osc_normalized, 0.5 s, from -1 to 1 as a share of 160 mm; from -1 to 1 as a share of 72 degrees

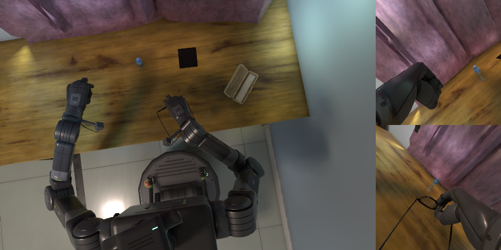R 439 -56 126, 30 12 -95, 88 35 33, 0, tips 16 42 123, 24 57 124, 6 56 124, -10 42 56, -22 42 51. L 538 231 241, 47 -12 -87, -85 21 -49, 0, tips 21 -44 80, 18 -46 124, 6 -44 74, -10 -40 66, -22 -39 60. Base. Camera 227 -110 1313, 10 0 -100, -15 -99 -1

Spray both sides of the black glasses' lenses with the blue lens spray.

[0.084, 0.029, 0.206, 0.021, -0.050, 0.000, 1.00, 0.000, 0.000, 0.000, 0.000, 0.000, 0.000, 0.000, 0.000, 0.000, 0.000, 0.000, 0.000, 0.000, 0.000, 0.000, 0.000, 0.000, 0.000, 0.000, 0.000, 0.000, 1.00, 0.000, 0.000, 0.000, 0.000, 0.000, 0.000, 0.000, 0.000, 0.000, 0.000, 0.000, 0.000, 0.000, 0.000, 0.000, 0.000, 0.000, 0.000]
